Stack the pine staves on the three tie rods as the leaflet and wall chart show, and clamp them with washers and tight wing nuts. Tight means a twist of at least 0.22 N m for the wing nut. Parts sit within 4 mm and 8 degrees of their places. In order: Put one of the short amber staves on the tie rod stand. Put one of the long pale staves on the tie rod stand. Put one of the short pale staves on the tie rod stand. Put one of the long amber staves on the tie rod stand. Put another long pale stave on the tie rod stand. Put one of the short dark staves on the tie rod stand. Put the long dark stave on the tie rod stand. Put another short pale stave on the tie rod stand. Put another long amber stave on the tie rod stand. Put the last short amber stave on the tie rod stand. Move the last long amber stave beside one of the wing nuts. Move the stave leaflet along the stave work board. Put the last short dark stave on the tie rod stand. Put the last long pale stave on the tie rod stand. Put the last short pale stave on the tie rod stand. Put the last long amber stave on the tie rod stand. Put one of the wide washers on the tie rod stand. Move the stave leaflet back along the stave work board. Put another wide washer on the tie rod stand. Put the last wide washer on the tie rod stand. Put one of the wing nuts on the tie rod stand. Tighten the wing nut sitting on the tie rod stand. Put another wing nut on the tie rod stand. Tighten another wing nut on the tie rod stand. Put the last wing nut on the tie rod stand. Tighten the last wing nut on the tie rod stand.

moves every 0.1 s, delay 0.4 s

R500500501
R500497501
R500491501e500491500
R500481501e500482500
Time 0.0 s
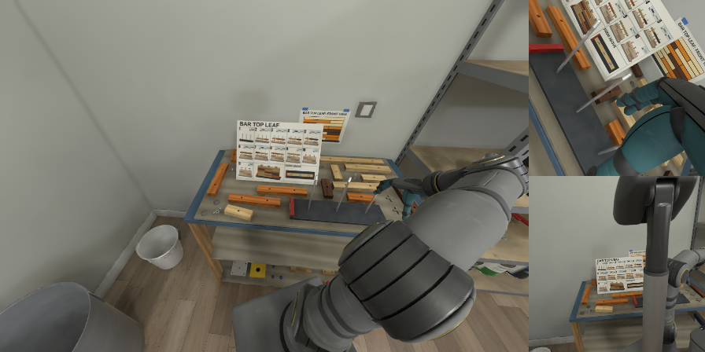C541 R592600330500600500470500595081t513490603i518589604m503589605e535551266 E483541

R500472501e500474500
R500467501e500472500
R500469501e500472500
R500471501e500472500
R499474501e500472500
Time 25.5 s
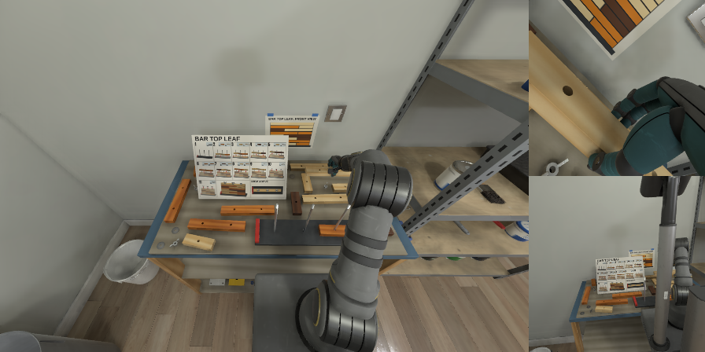C547 R574643389500599514500486599035t513514604i518561605m503562605e549559293 E500547

R432489490496499500500
R431494494496500500500
R432498497497500500500
R440501498
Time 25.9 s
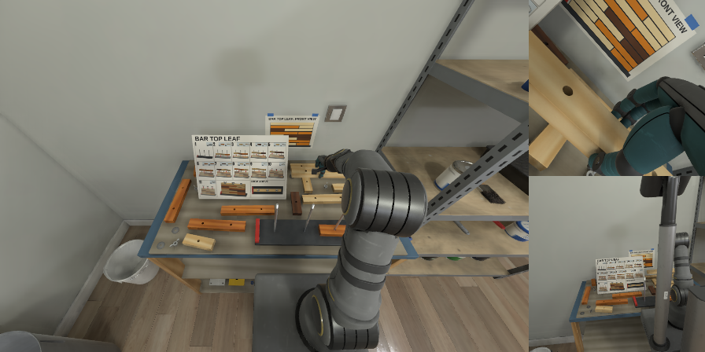C547 R557636380501599511500489599035t512514604i518561605m503562605e542553284 E500547

R451504499e473505499
R469504499
hold
hold
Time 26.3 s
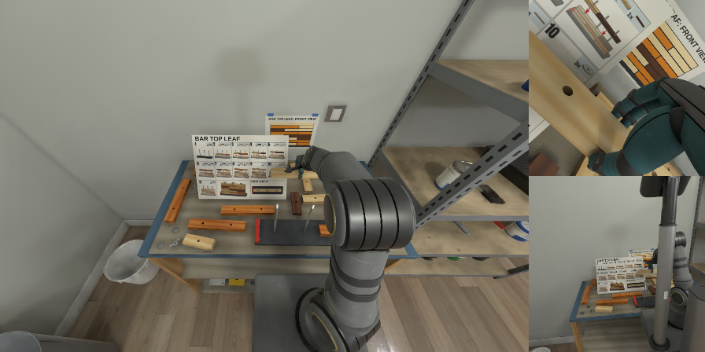C547 R535634377501600507499493600035t512514604i518561605m503562605e533552279 E500547

hold
hold
hold
B500499500
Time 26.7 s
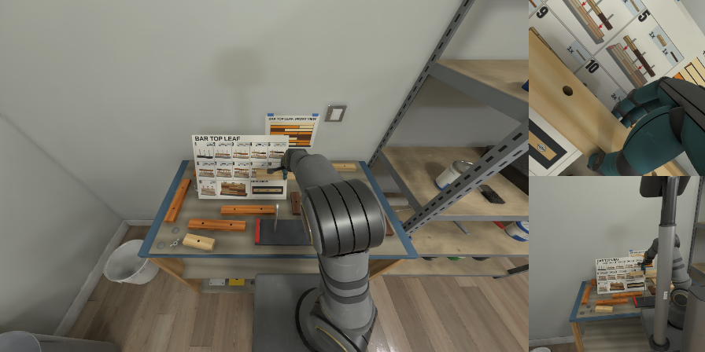C547 R522635377501600506499494600035t512514604i518561605m503562605e526553278 E500547

B496493500
B490482499
B483469498
B477457498
R502499499 B473449498
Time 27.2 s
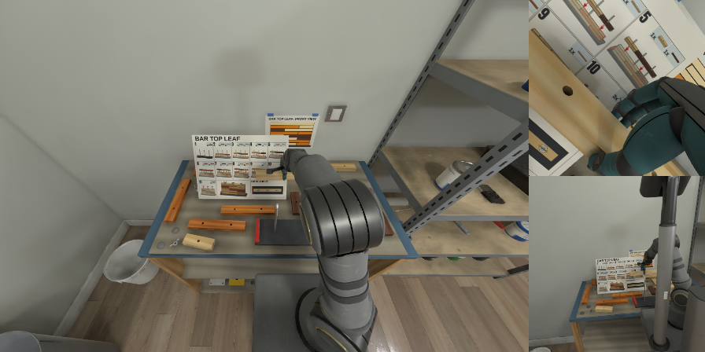C547 R522635377501600506499494600035t512514604i518561605m503562605e527553278 E500547

B471445498
B470444498
B471447498
B475453498
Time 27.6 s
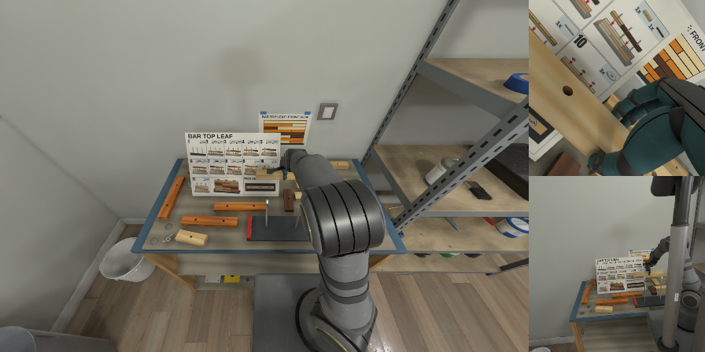C547 R522635376501600506499494600035t512514604i518561605m503562605e530553276 E500547

B480463499
B487476499
B494489500
hold
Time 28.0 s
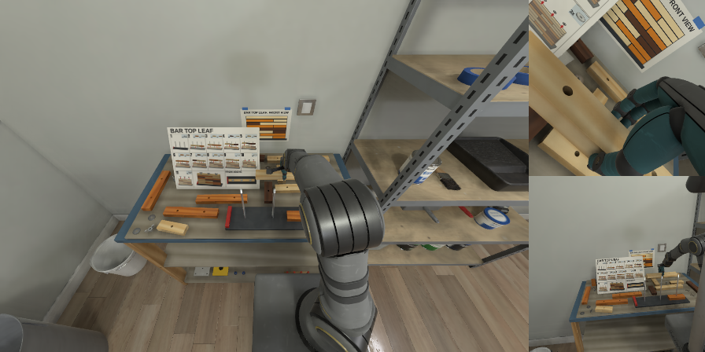C547 R521635377501600506499494600035t512514604i518561605m503562605e526553278 E500547

hold
hold
hold
R500487500
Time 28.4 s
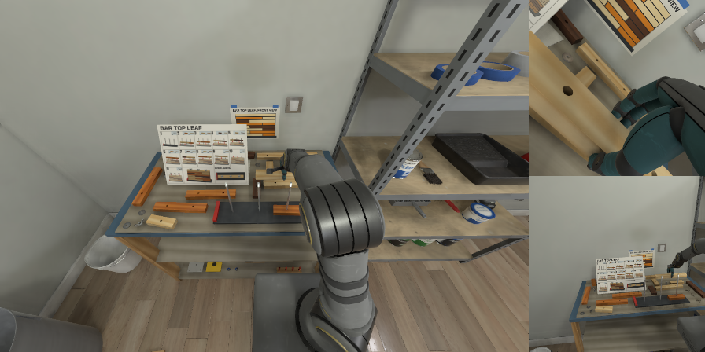C547 R521635377500600506499494600035t512514604i518561605m503562605e525553279 E500547

R497474499
R490459496
R481453491
R466460485499500500500
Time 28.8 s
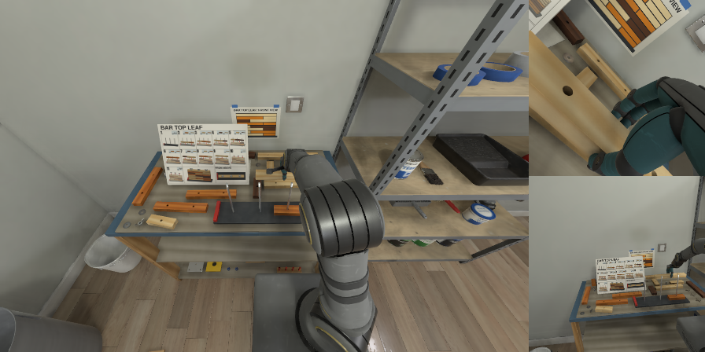C547 R521635377501600506499494600035t512514604i518561605m503562605e526553278 E500547

R454473480498500500500
R446485477497500500500
R443491475497500500500
R442493474497500500500
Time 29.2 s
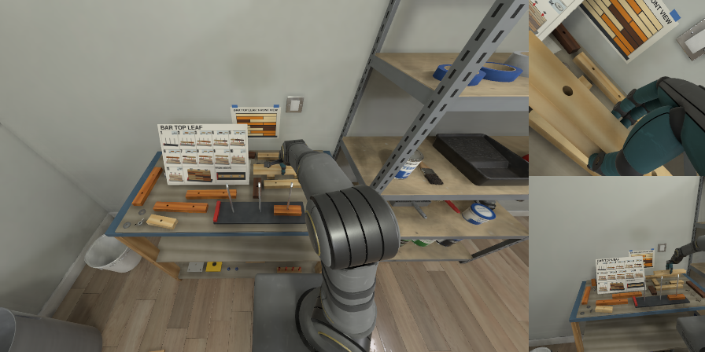C547 R517622375501600506499494600035t512514604i518561605m503562605e529551271 E500547

R444494473
R451495476
R460496480
R475498488
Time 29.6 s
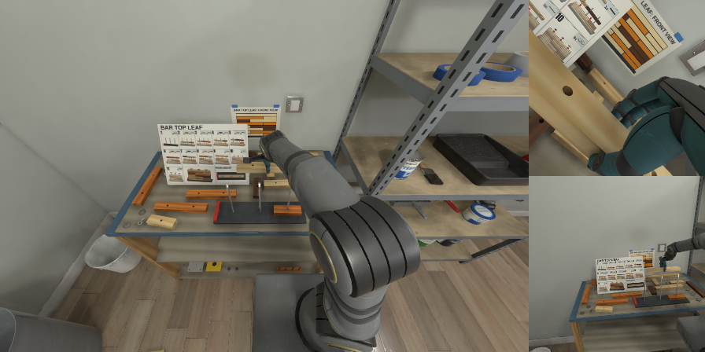C547 R500617367501600503499497600035t512514604i518561605m503562605e527551267 E500547

R488498494
hold
hold
hold
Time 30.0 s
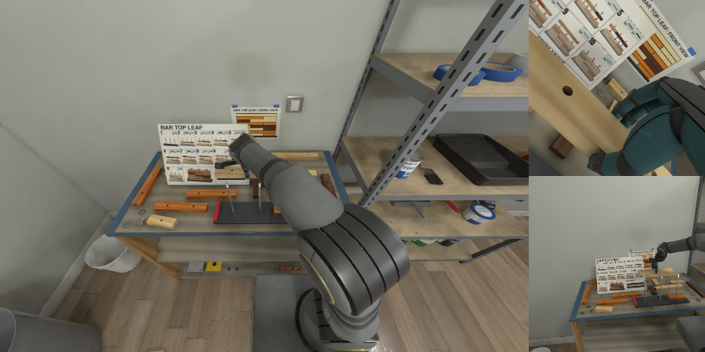C547 R485615360501600502499498600035t512514604i518561605m503562605e524551265 E500547

Rt500522494m501491497
hold
R501500497502500500500e499500495
R500502492505501499500e505498491
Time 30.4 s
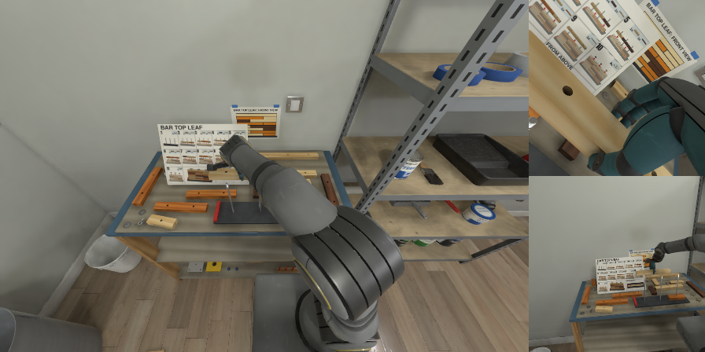C547 R482615358501600502499498600035t512514604i518561605m503562605e523551265 E500547

R500505487507501499500e510496489
R500508487507500500500
R500509490t503522495
R500508495502500500500
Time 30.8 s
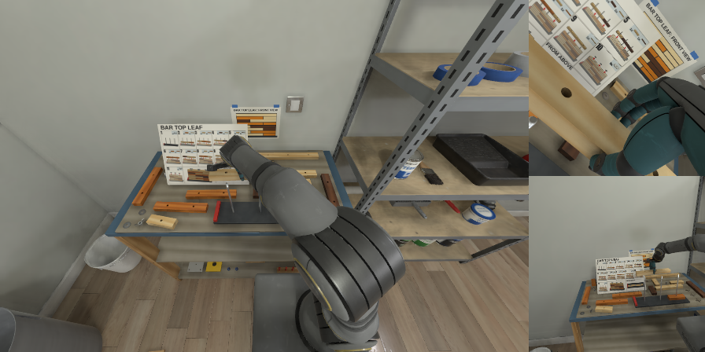C547 R482615358501600503499497600035t511514604i518561605m504562605e523551264 E500547

R501506498
R501506500
R501506500
R501506500
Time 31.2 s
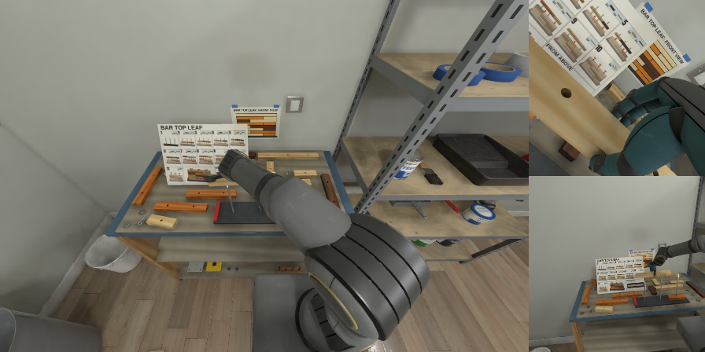C547 R481618354501599510500490599035t512514604i518561605m504562605e526550262 E500547

R501505500
hold
hold
hold
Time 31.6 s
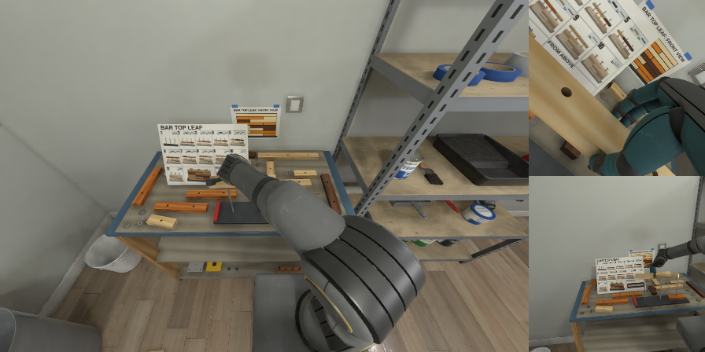C547 R481620354502599510500490599035t512514604i518561605m504562605e525550261 E500547

hold
R501502501500501501500
R501506501500502501500
R501509501
R501510501
R501509501t503523495
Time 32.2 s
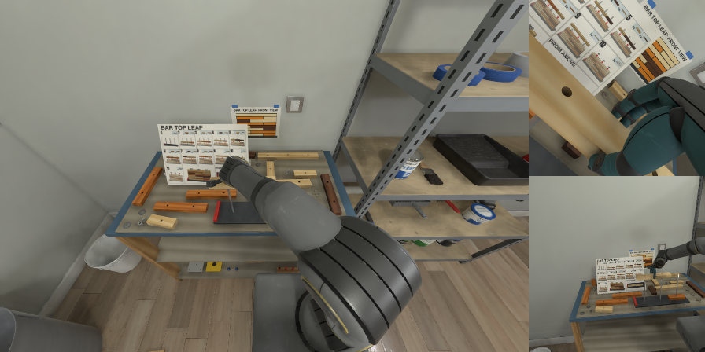C547 R481621353502599510500490599035t512514604i518561605m504562605e524551261 E500547

R501509500
R501506500
hold
hold
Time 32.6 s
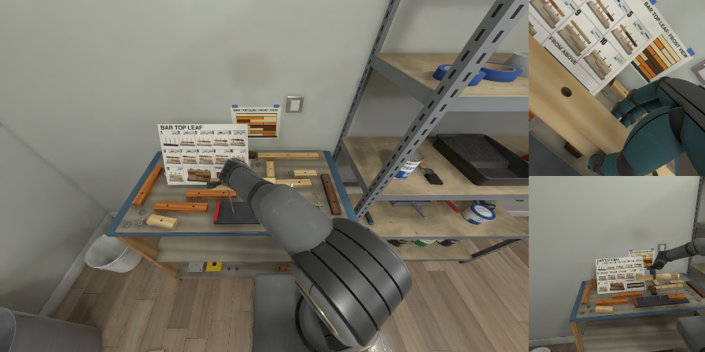C547 R481624354501599510502490599035t512514604i518561605m504562605e522551261 E500547

hold
R501508501
R501518501
R501534501
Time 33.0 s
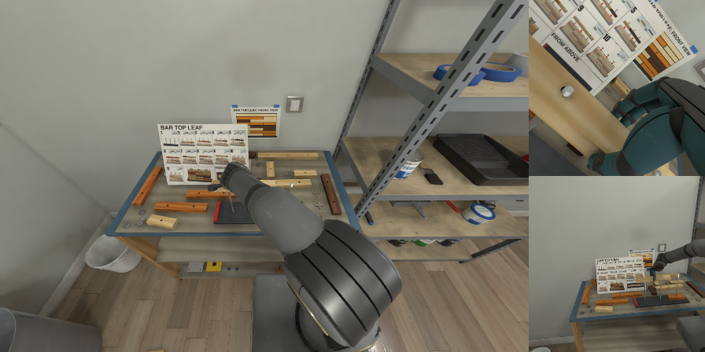C547 R481626354501599510502490599035t512514604i518561605m504562605e521552261 E500547

R501545500
R501553500
R501556500
R501557501
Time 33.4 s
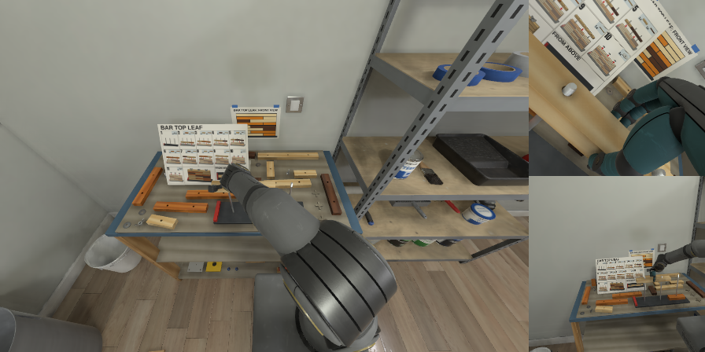C547 R481630354501599510502490599035t513514604i518561605m504562605e517553261 E500547

R501555501
R501544500
R500531500
R500520500
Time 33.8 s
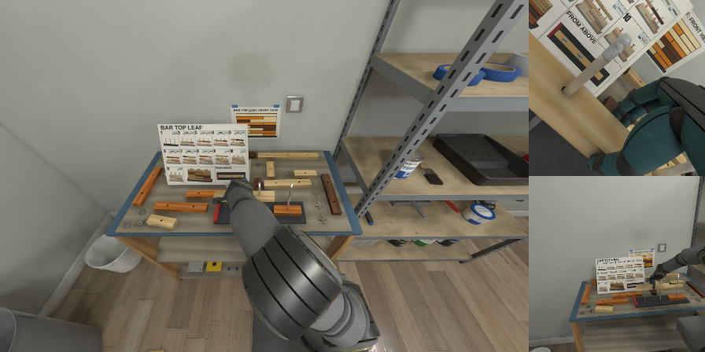C547 R481647354501599510502490599035t512514604i518561605m504562605e504560263 E500547

R500515500
R500514501
R500514500
R500512500
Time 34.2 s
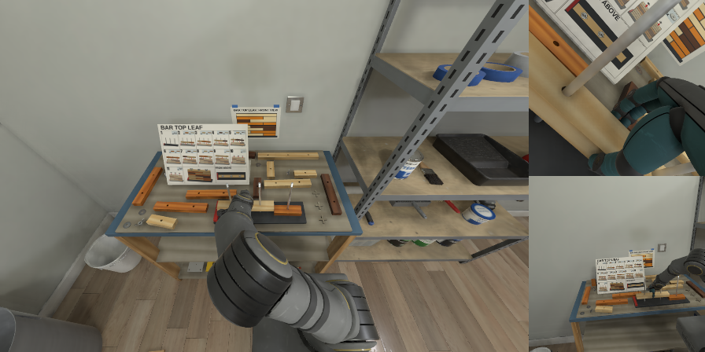C547 R481662354501599510502490599035t512514604i518561605m504562605e496567265 E500547

R500510500
hold
hold
R500500501
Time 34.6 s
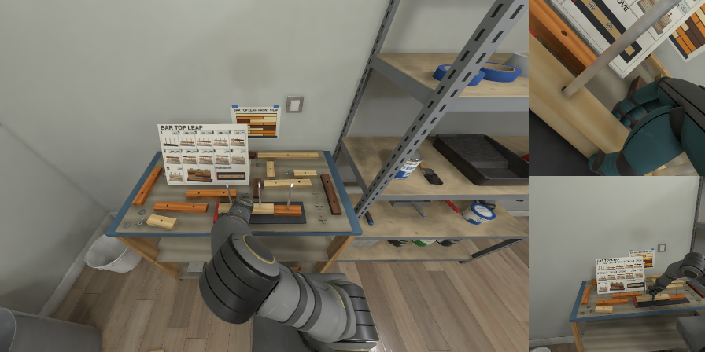C547 R481666354501599510502490599035t512514604i518561605m504562605e493570265 E500547

Rt504523494
hold
hold
Rt502512498i499494499m500496499
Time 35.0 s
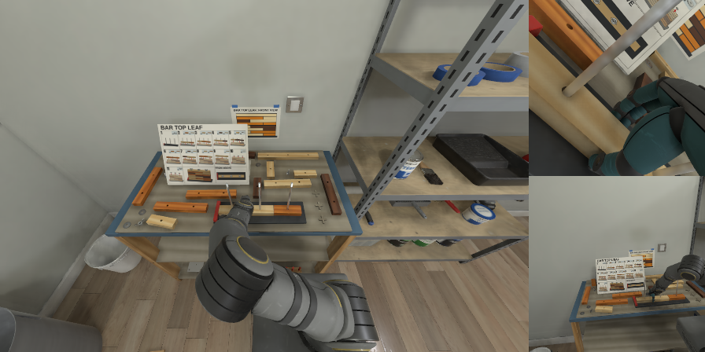C547 R481669354501599510502490599035t512514604i518561605m504562605e492572266 E500547

R499499501t499500500i500499500m500499500
Rt500499500i500501500m500501500
Rt500499500i500502500m500502500
R501499500t501499500i500502500m500503500
Rt501498500i500503500m500503500
Rt501493500i500508500m500508500
Rt501494500i500508500m500508500
Rt501496500
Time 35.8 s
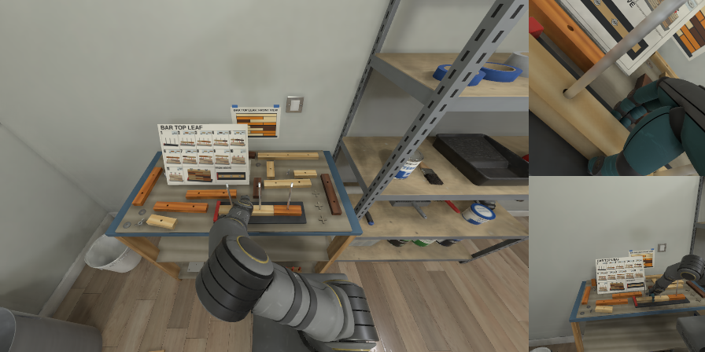C547 R480669354501599510502490599039t511512604i518563605m504563605e492572266 E500547

Ri500503500
R502500501
hold
hold
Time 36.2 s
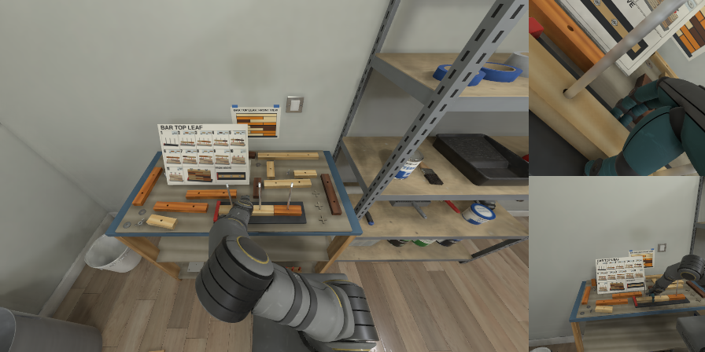C547 R481668354501599510502490599051t512507604i518570605m504570605e492572266 E500547

hold
R501486500
R501471500
R502452501
R503441503
R506435509499500502500
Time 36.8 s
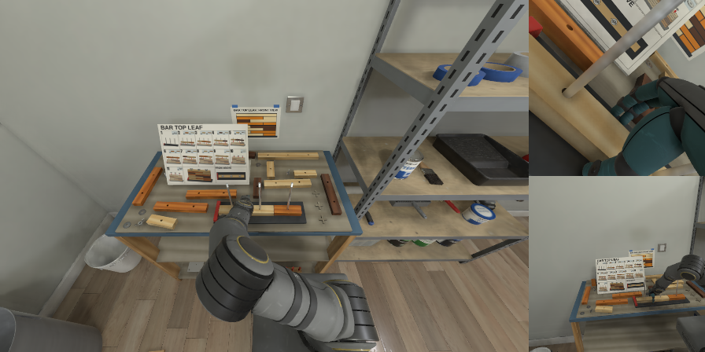C547 R481669354501599510502490599055t513505604i518572605m504573605e492571266 E500547

R510436516498499503500
R518444529498499504500
R526454540498499504500
R532471550498499505500
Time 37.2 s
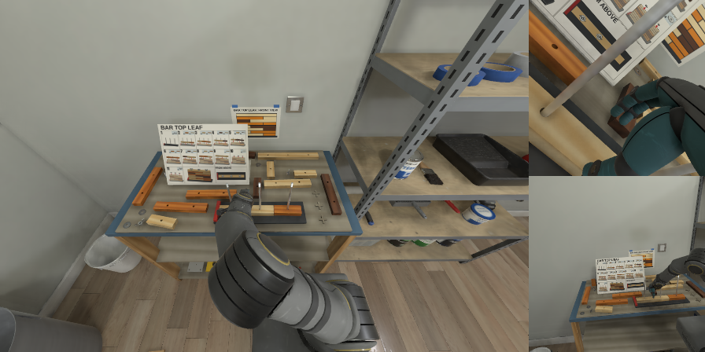C547 R481656354501599510502490599055t513505604i518572605m504573605e500564264 E500547

R535486556498499505500
R537501558498499506500
R540509559498499506500
R543515556498500506500
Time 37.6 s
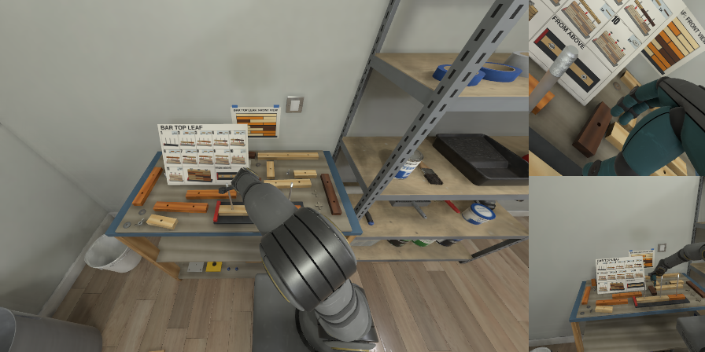C547 R487635364496600508501492600055t513505604i518572605m504573605e518554271 E500547

R546517554498500506500
R549519549498500506500
R553519545498499506500
R557518539498499506500
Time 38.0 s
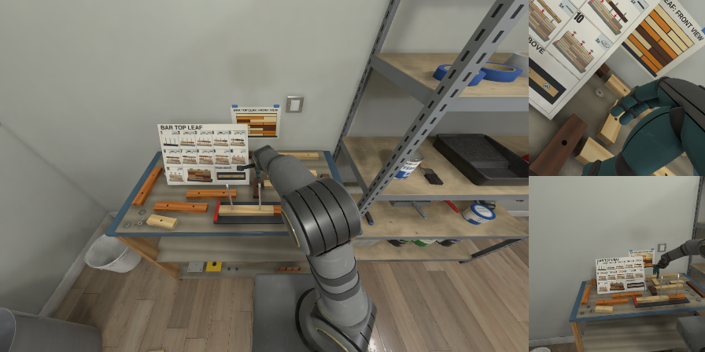C547 R496634380491599505500495600055t513505604i518572605m504573605e521556282 E500547

R561518534498499506500
R564517527499500505500
R566517522499500505500
R567517517
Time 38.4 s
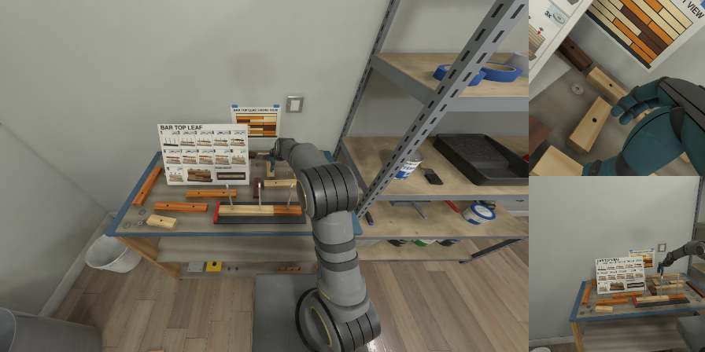C547 R514641398484599502500498600055t513505604i518572605m504573605e533565301 E500547

R567518515
R565522513
R560526511
R546531508
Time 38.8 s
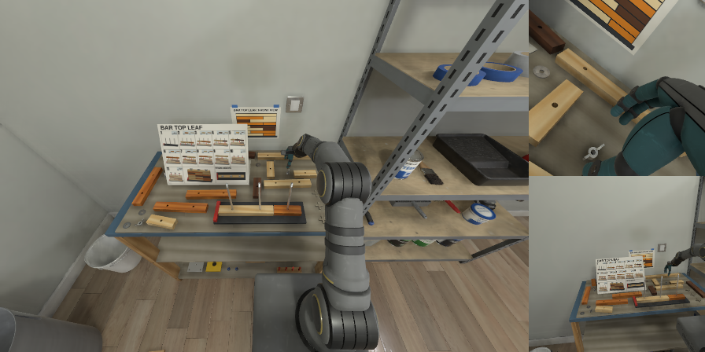C547 R534646408479598500499500600055t513505604i518572605m504573605e547573309 E500547

R530533505
R515525503
hold
hold
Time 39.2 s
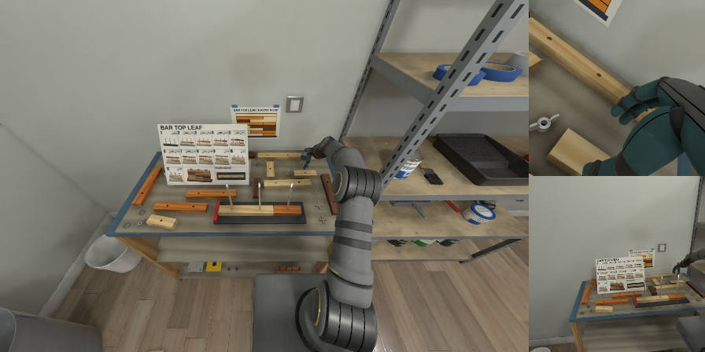C547 R555654412478597499499500600055t513505604i518572605m504573605e557583314 E500547

hold
hold
hold
hold
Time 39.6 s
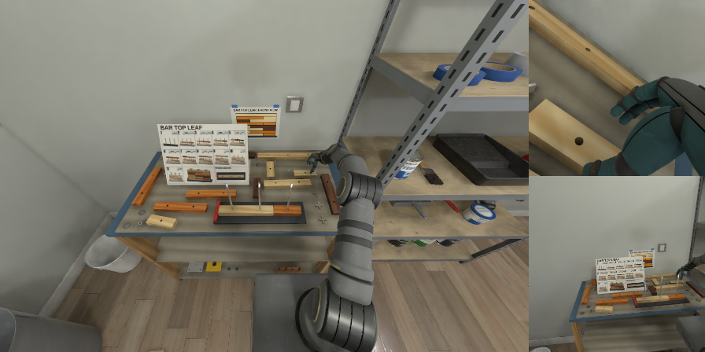C547 R561661413478597499499500600055t513505604i518572605m504573605e560588315 E500547

R499499499
hold
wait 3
R498507500500499500500
R497515500500498501500
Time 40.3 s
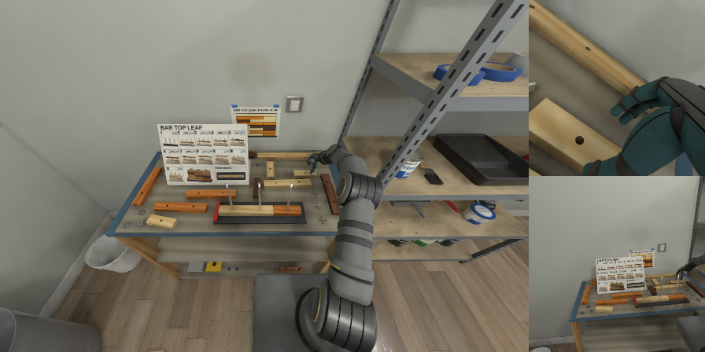C547 R561661413478598500499500600055t513505604i518572605m504573605e560588315 E500547

R497522500
R499524500
R499522500
R499519500
R500512500
